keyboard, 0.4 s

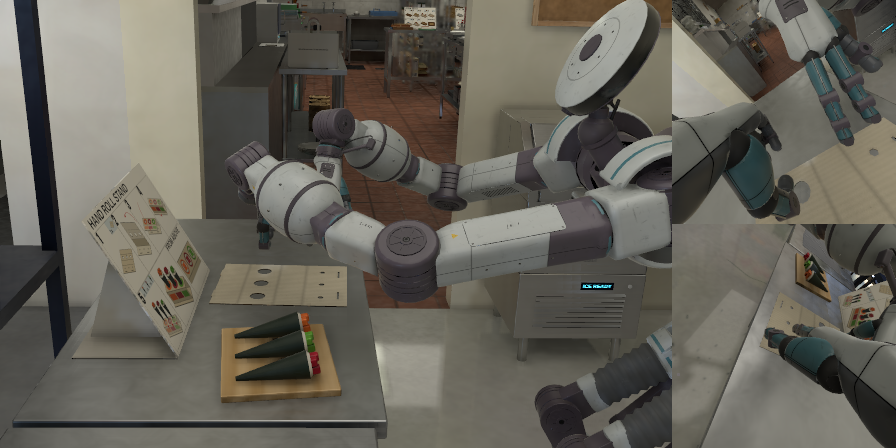R -9 583 1753, -2 98 21, -22 20 -96, 58, tips 89 108 107, 47 179 116, 8 194 121. L -153 596 1643, 0 100 2, -1 2 -100, 26, tips 24 -26 133, 25 -91 135, 8 -55 93. Base. Camera 660, 1 31 95, 100 -2 0

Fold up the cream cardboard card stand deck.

R> d1 f34 i1 q1 L> a10 f24 w4 e1
